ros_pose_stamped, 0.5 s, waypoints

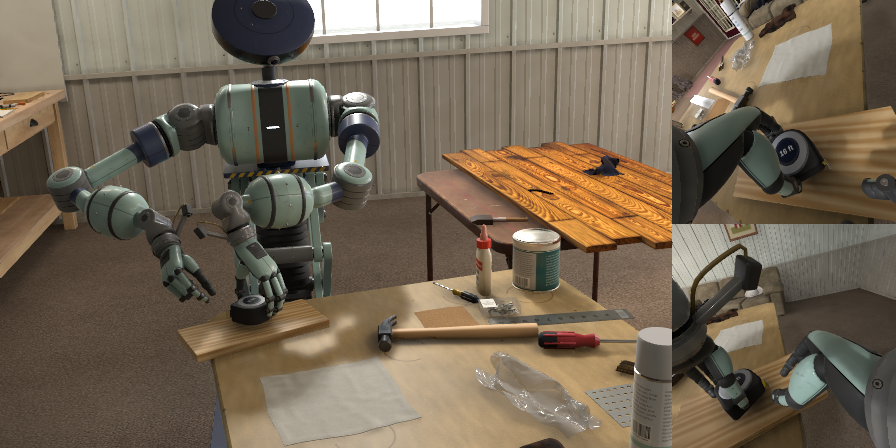R 568 -167 789, 19 68 -71, 97 -26 1, 12, tips 15 27 125, 15 66 125, 6 43 75, -10 41 66. L 580 -65 761, -12 -13 -98, -64 -75 18, 67, tips 15 -8 124, 21 -90 125, 4 -90 125, -12 -83 122. Camera 2137 18 1411, -95 6 -30, 8 99 -6
right_pose: {position: {x: 0.5680, y: -0.1666, z: 0.7887}, orientation: {x: -0.734, y: -0.562, z: -0.305, w: 0.230}}
right_gripper: {position: 0.0122}
right_thumb: {thumb_x: 0.0149, thumb_y: 0.0274, thumb_z: 0.1245}
right_index: {index_x: 0.0152, index_y: 0.0659, index_z: 0.1254}
right_middle: {middle_x: 0.0062, middle_y: 0.0434, middle_z: 0.0747}
right_ring: {ring_x: -0.0101, ring_y: 0.0406, ring_z: 0.0663}
left_pose: {position: {x: 0.5800, y: -0.0651, z: 0.7611}, orientation: {x: 0.935, y: -0.343, z: -0.032, w: 0.082}}
left_gripper: {position: 0.0671}
left_thumb: {thumb_x: 0.0154, thumb_y: -0.0078, thumb_z: 0.1244}
left_index: {index_x: 0.0214, index_y: -0.0900, index_z: 0.1253}
left_middle: {middle_x: 0.0043, middle_y: -0.0900, middle_z: 0.1252}
left_ring: {ring_x: -0.0124, ring_y: -0.0831, ring_z: 0.1216}

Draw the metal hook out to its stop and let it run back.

right_pose: {position: {x: 0.5728, y: -0.1577, z: 0.7767}, orientation: {x: -0.732, y: -0.567, z: -0.302, w: 0.227}}
right_gripper: {position: 0.0121}
right_thumb: {thumb_x: 0.0148, thumb_y: 0.0271, thumb_z: 0.1246}
right_index: {index_x: 0.0150, index_y: 0.0663, index_z: 0.1255}
right_middle: {middle_x: 0.0061, middle_y: 0.0433, middle_z: 0.0747}
right_ring: {ring_x: -0.0100, ring_y: 0.0406, ring_z: 0.0663}
left_pose: {position: {x: 0.5803, y: -0.0649, z: 0.7557}, orientation: {x: 0.933, y: -0.350, z: -0.030, w: 0.084}}
left_gripper: {position: 0.0521}
left_thumb: {thumb_x: 0.0165, thumb_y: -0.0374, thumb_z: 0.1200}
left_index: {index_x: 0.0208, index_y: -0.0705, index_z: 0.1243}
left_middle: {middle_x: 0.0040, middle_y: -0.0770, middle_z: 0.1232}
left_ring: {ring_x: -0.0124, ring_y: -0.0838, ring_z: 0.1216}
